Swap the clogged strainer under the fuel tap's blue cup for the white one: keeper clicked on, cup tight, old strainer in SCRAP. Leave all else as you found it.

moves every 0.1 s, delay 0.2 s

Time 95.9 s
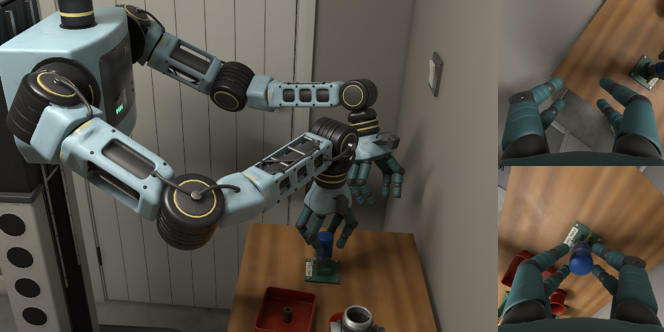C529 R535661467500600500585500553031t518476631i519523631m481524631r481476631e475613420 L568655499521589460412499452050t519533631i519467631m481467631r481533631e488614556

R499499501500435500500
R499500500500435500500
R499499500500435500500e504489497
R499499500500434500500
R499499500500434500500
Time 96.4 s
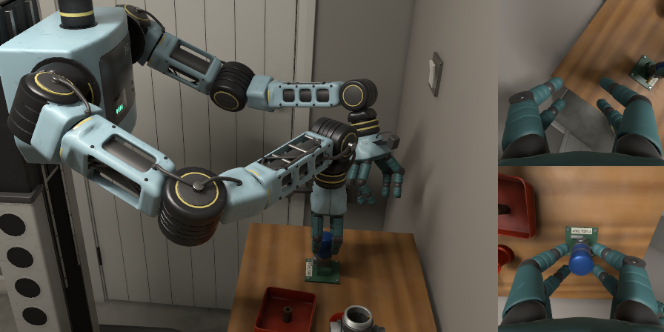C529 R535661467500600500497500600031t518476631i519523631m481524631r481476631e476609419 L568655499521589460412499452050t519533631i519467631m481467631r481533631e488614556

R498499501500435500500
R499499500500435500500
R499500500500435500500
R499499500500435500500
R499499500500434500500
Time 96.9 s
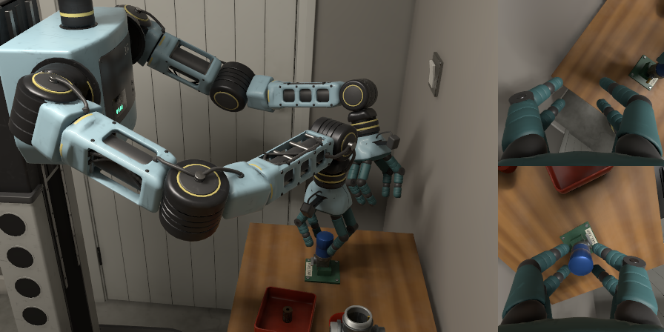C529 R535661467500600500418500558031t518476631i519523631m481524631r481476631e477605417 L568655499521589460412499452050t519533631i519467631m481467631r481533631e488614556

R499499500500438500500e502492499
R499500500500457500500
R499499501
hold
hold
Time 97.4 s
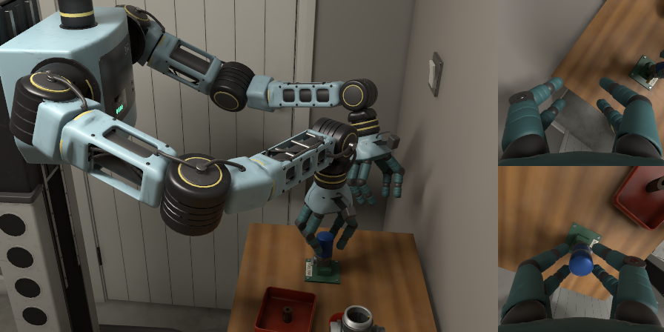C529 R535661467500600500407500464031t518476631i519523631m481524631r481476631e478602416 L568655499521589460412499452050t519533631i519467631m481467631r481533631e488614556

hold
R499499500500501500500t500506500i500495500m500494500r500505500
R499499500500503500500t500502500i500499500m500498500r500502500
R499499500500506500500t500504499i500493499m500492498r500507499
R499500500500511500500t500505500i500496500m500495500r500505500
R499500500500517500500t500504500m500495500
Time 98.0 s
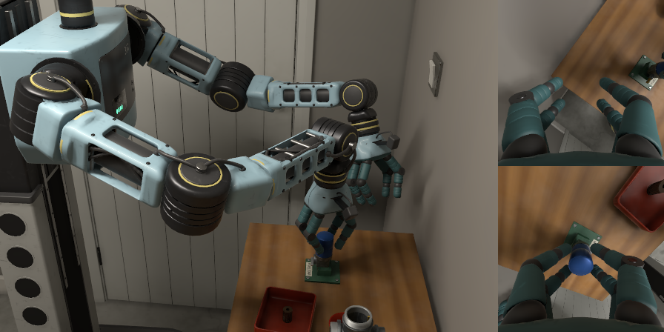C529 R535661467500600500406500465025t518479631i519521631m481521631r481479631e478602416 L568655499521589460412499452050t519533631i519467631m481467631r481533631e488614556

R499500501500525500500t500504501i500497501m500497501r500504501
R499500501500540500500t500504500i500497500m500496500r500504500
R499500500500554500500i500496500r500499500
R499500500499562500500t500502499i500497499m500496499r500504499
R498500500499565500500t500505498i500492497m500491496r500508497
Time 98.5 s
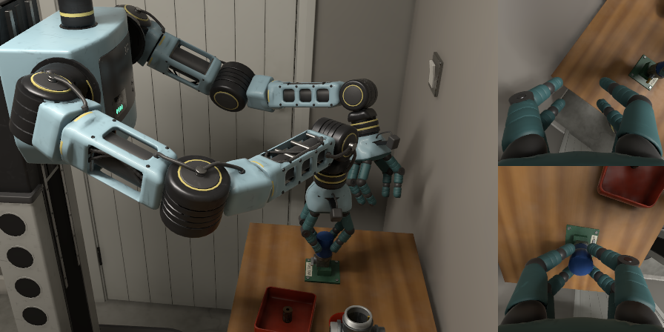C529 R535661467500600500400500505015t518485631i519516631m481515631r481485631e477604417 L568655499521589460412499452050t519533631i519467631m481467631r481533631e488614556

R499500500499565500500t500507497i500489496m500488495r500513495e499504503
R499500500500565500500i500490496r500511495
R499500500500565500500
R499499500500566500500
R499499500500566500500
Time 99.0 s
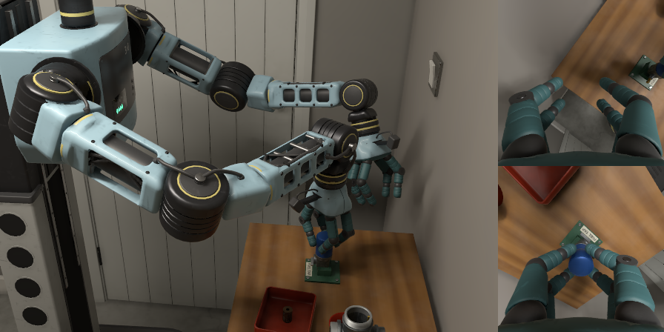C529 R535661467500600500452500587011t519486630i519513630m481513630r481487630e477606418 L568655499521589460412499452050t519533631i519467631m481467631r481533631e488614556

R499499500500566500500
R498499500499565500500
R499499500499565500500
R499499500500565500500e499506504
R499499500500566500500
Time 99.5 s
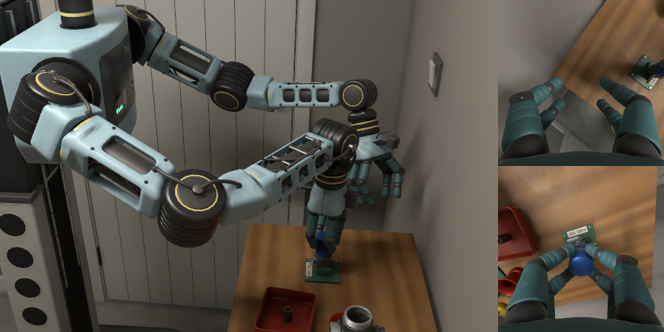C529 R535661467499600500551500586011t519487630i519513630m481513630r481487630e476610419 L568655499521589460412499452050t519533631i519467631m481467631r481533631e488614556

R499499500500566500500
R499499500500566500500
R499499500499565500500
R498499501499565500500
R499499501499565500500
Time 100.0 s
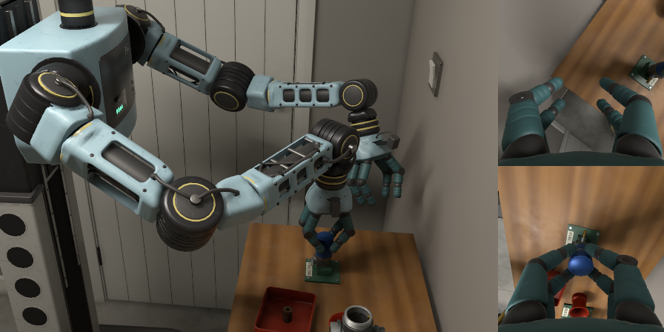C529 R535661467499600501600501500011t519486630i519513630m481513630r481487630e475614421 L568655499521589460412499452050t519533631i519467631m481467631r481533631e488614556

R499499500500566499500e497508507
R499499500500566499500
R499499500500565500500
R499499500500565500500
R499499501499565500500
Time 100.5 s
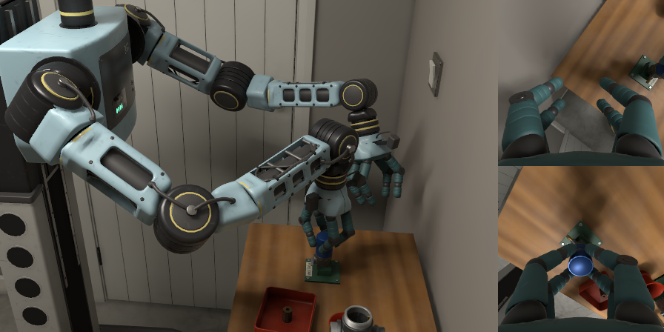C529 R535661467500600501551501414010t519486630i519513630m481513630r481487630e473619424 L568655499521589460412499452050t519533631i519467631m481467631r481533631e488614556

R499499501499566500500e497509511
R499499501499562500500
R499499500500543500500
hold
hold
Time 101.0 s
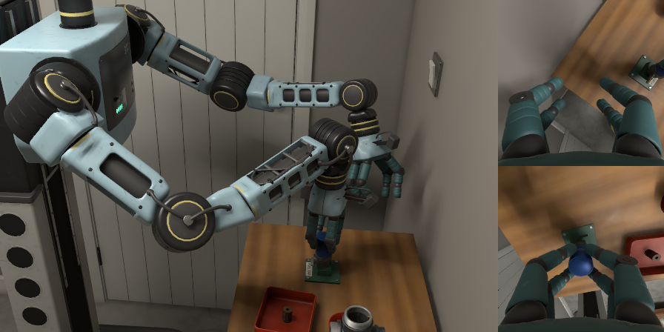C529 R535661467500600500456500410010t519487630i519513630m481513630r481487630e471624429 L568655499521589460412499452050t519533631i519467631m481467631r481533631e488614556

hold
hold
R499499500500499500500t500503499i500496498m500495498r500505498
R499499500500497500500t500499500i500499500m500501500r500499500
R499499500500494500500t500498500i500502500m500502500r500498500
R499499500500489500500t500496500i500504500m500504500r500496500
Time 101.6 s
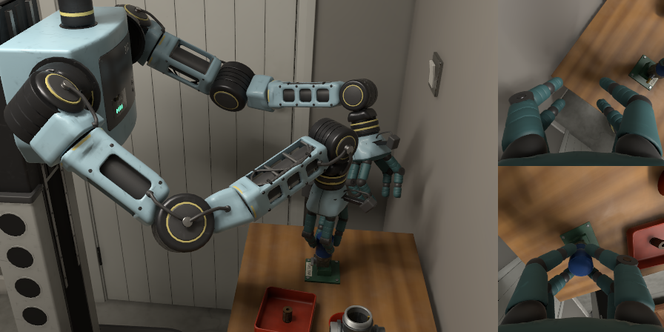C529 R535661467500600501448500415011t519486630i519513630m481513630r481487630e470625430 L568655499521589460412499452050t519533631i519467631m481467631r481533631e488614556

R499499500500483500500t500492500i500508500m500508500r500493500
R499499500500475500500t500491500i500509500m500510500r500491500
R499499501500460500500t500494501i500506501m500507501r500493501
R499499501500446500500r500497501
R499498500500438500500
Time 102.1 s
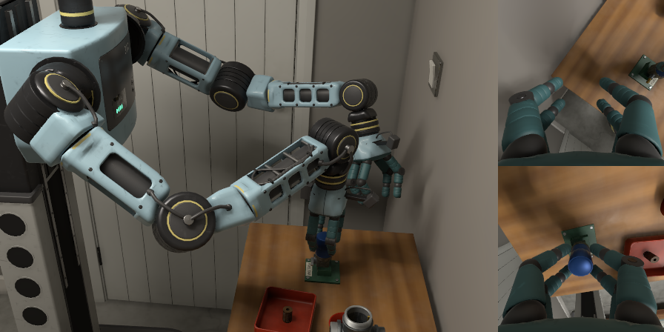C529 R535661467500600500466500406025t519479630i519520630m481520631r481480630e471624429 L568655499521589460412499452050t519533631i519467631m481467631r481533631e488614556

R499499500501436500500e505487488
R499499500501435500500
R499499500501435500500
R499499500500434500500
R499499500500434500500
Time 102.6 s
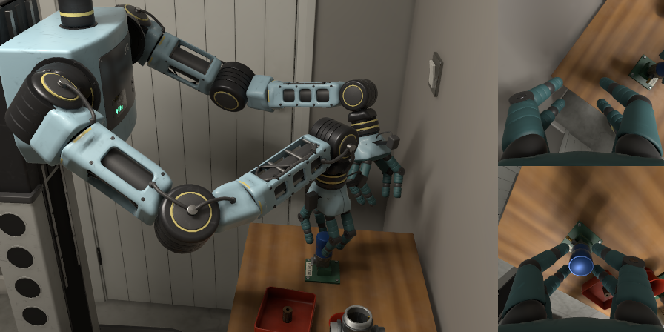C529 R535661467500600500564500423031t519476631i519523631m481524631r481477631e473619424 L568655499521589460412499452050t519533631i519467631m481467631r481533631e488614556

R499499500500434500500
R499499500501435500500
R499499500501435500500
R499499500500435500500e504488495
R499499500500435500500
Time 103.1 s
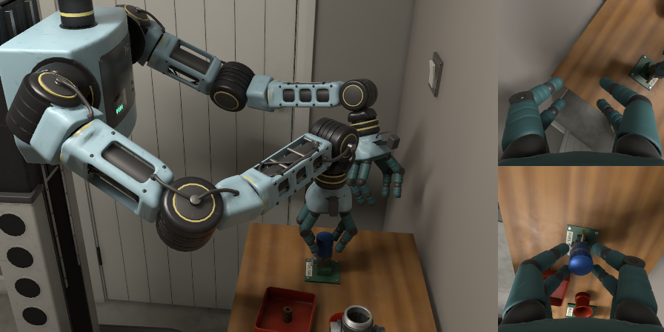C529 R535661467500600500599500515031t519476631i519523631m481524631r481477631e474615421 L568655499521589460412499452050t519533631i519467631m481467631r481533631e488614556

R499499500500435500500
R499499501500434500500
R499499501500434500500
R499499500500434500500
R499499500500435500500
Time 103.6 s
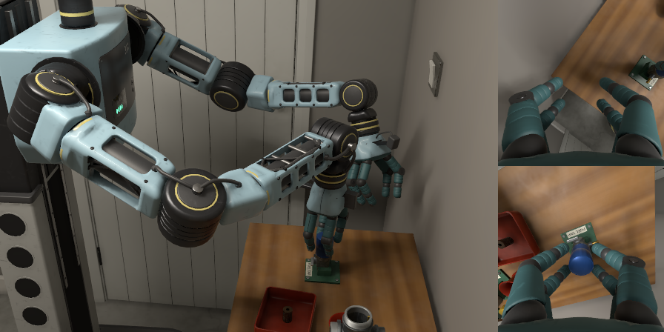C529 R535661467500600500537500593031t519476631i519523631m481524631r481477631e476610419 L568655499521589460412499452050t519533631i519467631m481467631r481533631e488614556

R499499500500435500500
R499499501500435500500e503490498
R499499501500434500500
R498500500500434500500
R498500500500434500500
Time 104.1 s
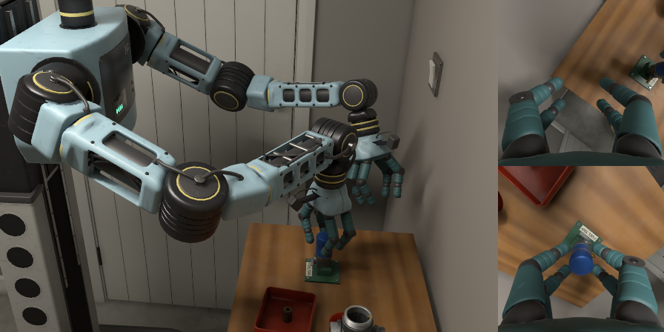C529 R535661467500600500439500580031t519476631i519523631m481524631r481477631e477607418 L568655499521589460412499452050t519533631i519467631m481467631r481533631e488614556

R499499500500435500500
R499499500500435500500
R499499500500439500500
R499499500500457500500
hold
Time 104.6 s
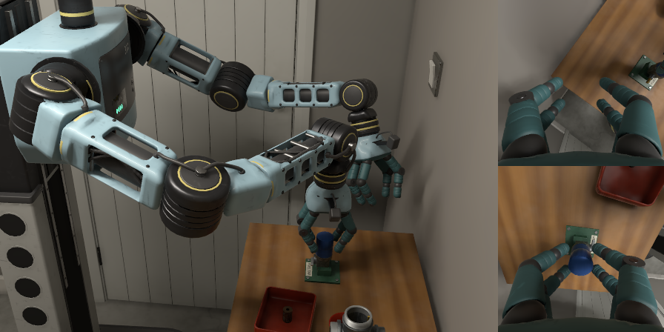C529 R535661467500600500400500499031t519476631i519523631m481524631r481477631e477604417 L568655499521589460412499452050t519533631i519467631m481467631r481533631e488614556

hold
hold
hold
R499500501500501500500t500511500i500490500m500489500r500505500
R499500501500503500500
R499500500500506500500t500506500i500495500m500494500r500505500
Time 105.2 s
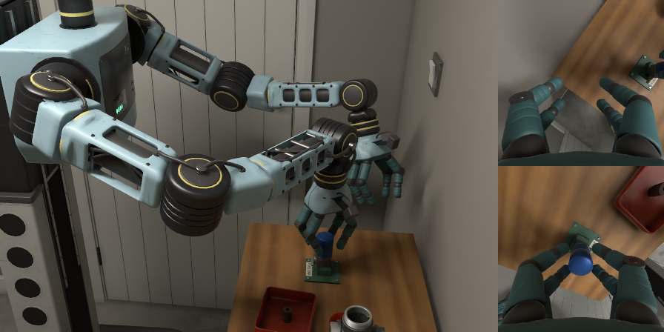C529 R535661467500600500407500462031t519476631i519523631m481524631r481477631e478603416 L568655499521589460412499452050t519533631i519467631m481467631r481533631e488614556

R499499500500511499500t500504500i500496500m500495500r500505500
R499499500500517499500t500501500i500499500r500505500
R499499501500525500500t500502499m500498499r500501499e501498501
R499500500500540500500t500504498i500494498m500493497r500505498
R499500500500554500500t500508497i500489496m500488495r500509496
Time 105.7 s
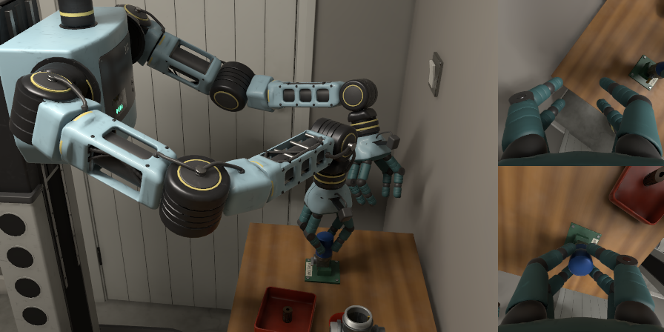C529 R535661467500600500403500478014t519485632i519515631m481515632r481484631e477603416 L568655499521589460412499452050t519533631i519467631m481467631r481533631e488614556

R499500500500562500500t500508497i500488495m500487495r500511496
R499499501500565500500m500487495r500511496
R499500501500565500500t499507497i500489495
R499500500500566500500
R499500500500566500500i500490496
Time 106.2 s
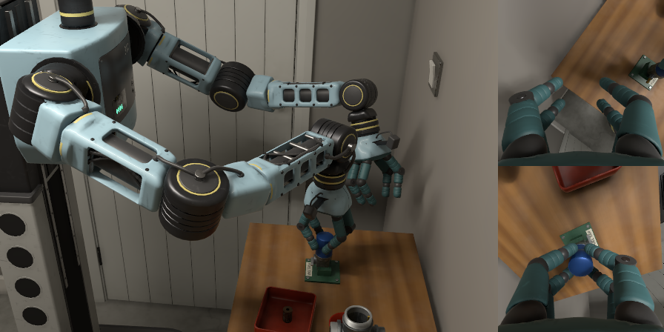C529 R535661467500600500420500560008t519488630i519512630m481513631r481486630e477605417 L568655499521589460412499452050t519533631i519467631m481467631r481533631e488614556

R499499500500566500500
R499499500500565501500e500505505
R500499500500565501500
R499499500500566500500t500506498i500491497m500488496r500508497
R499499500499564500500i500490496m500487495r500509497
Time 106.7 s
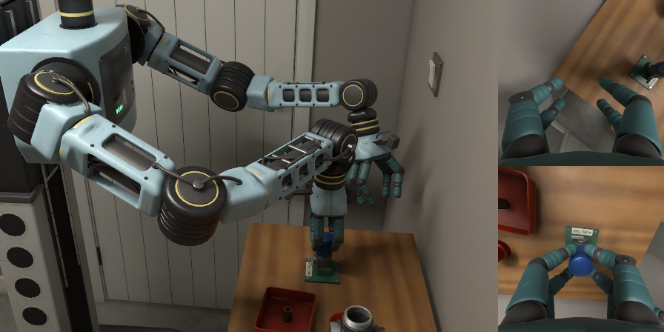C529 R535661467500600500511500599007t519488630i519512630m481514631r481487630e476609418 L568655499521589460412499452050t519533631i519467631m481467631r481533631e488614556

R499499500500486500500
hold
Ri500494497r500509496
hold
hold
